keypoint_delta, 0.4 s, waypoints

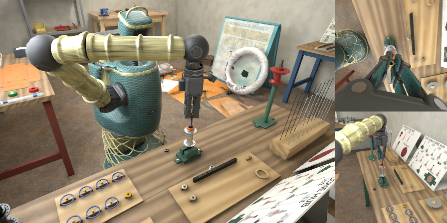R 90 403 655, 2 100 0, 3 0 -100, 10. Base. Camera 622, 0 52 85, 100 0 0

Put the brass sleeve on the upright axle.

R500511500501500496501500505 B500500500
